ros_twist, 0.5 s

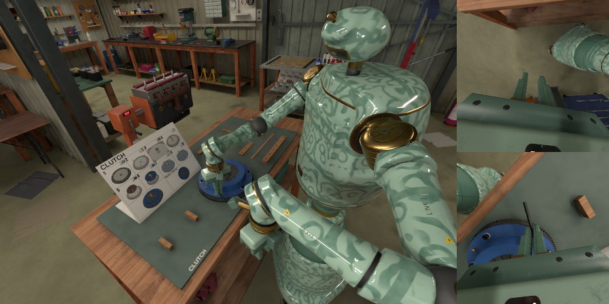R 485 20 88, 0 11 -99, 88 46 5, 5. L 347 350 208, 0 0 -100, -79 -62 0, 21. Base. Camera 399 642 750, 4 -80 -59, -100 0 -7

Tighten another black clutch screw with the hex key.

right_twist: {linear: {x: 0.011, y: 0.005, z: 0.000}, angular: {x: 0.00, y: 0.00, z: -0.38}}
right_gripper: {position: 0.000}
left_twist: {linear: {x: 0.000, y: 0.000, z: 0.000}, angular: {x: 0.00, y: 0.00, z: 0.00}}
left_gripper: {position: 0.021}
cmd_vel: {linear: {x: 0.000, y: 0.000}, angular: {z: 0.000}}
